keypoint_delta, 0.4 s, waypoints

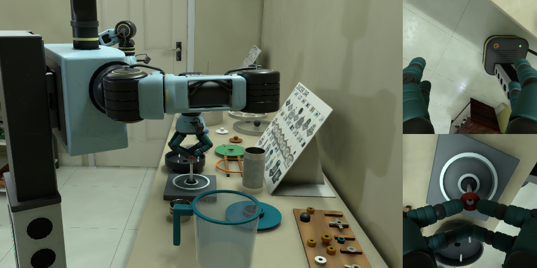R -25 426 1087, -1 100 -5, -94 -3 -34, 13, tips 19 -14 110, 19 15 109, -19 6 108, -19 -6 108. L -265 303 1441, 0 100 0, 50 0 -87, 112, tips 19 66 131, 19 -66 131, -19 -66 131, -19 66 131. Base. Camera 521, 1 31 95, 100 -2 0

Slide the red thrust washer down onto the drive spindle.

R497508499494500497517502506t500503498i500495497m500497498r500503498 L500500500500500500500500500 B500500500
